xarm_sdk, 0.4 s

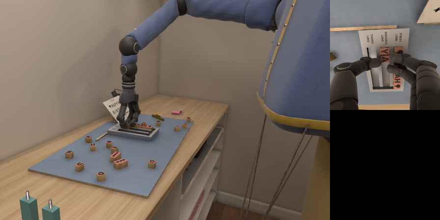R 717 -188 52, 0 0 -100, -18 -98 0, 14, tips 0 -20 159, 15 19 161, -15 15 158. Base. Camera 328 868 455, 19 -94 -28, -98 -21 5
arm.set_servo_cartesian([717.3, -188.4, 51.9, -179.8, -0.1, -10.2])
arm.set_gripper_position(79)
arm.move_thumb(0.0, -19.6, 158.8)
arm.move_index(15.2, 19.2, 160.6)
arm.move_middle(-15.2, 15.2, 158.4)
base.move(0.0, 0.0, 0.0)

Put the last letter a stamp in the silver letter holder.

arm.set_servo_cartesian([719.8, -188.8, 48.9, -179.8, -0.1, -10.1])
arm.set_gripper_position(3)
arm.move_thumb(0.0, -16.5, 157.5)
arm.move_index(15.2, 14.9, 158.8)
arm.move_middle(-15.2, 15.6, 158.8)
